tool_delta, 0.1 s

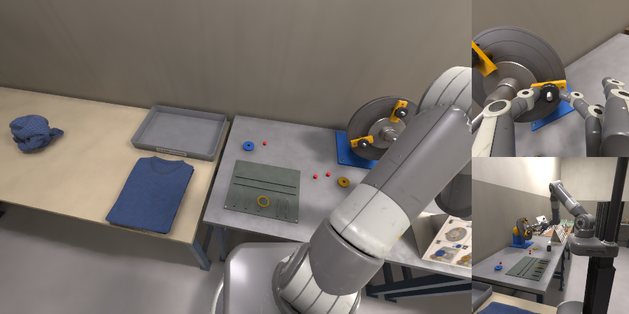R 658 648 496, 19 42 89, 72 55 -42, 33, tips 0 -31 176, 30 103 173, 0 25 177, -30 100 173. Base. Head 0 54. Camera 1693, 0 81 59, 100 0 0

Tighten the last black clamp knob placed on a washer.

R499501500500500547485t500513497i500498502m500486496r500496503 B500500500
